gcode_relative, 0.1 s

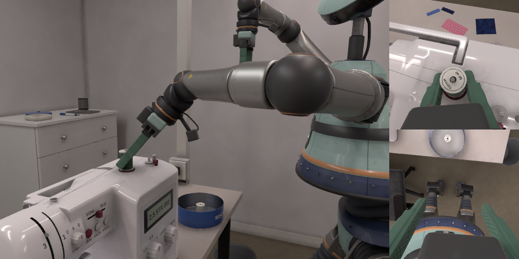R 347 -15 492, 0 0 -100, 0 -100 0, 80. L 537 389 297, 61 22 -76, 33 -94 -1, 29. Camera 146 942 488, 36 -92 -17, -93 -37 1

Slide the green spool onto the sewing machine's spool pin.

T2 G91 G1 X0.0 Y-0.1 Z0.0 A0.5 B0.0 C0.0 S46.4
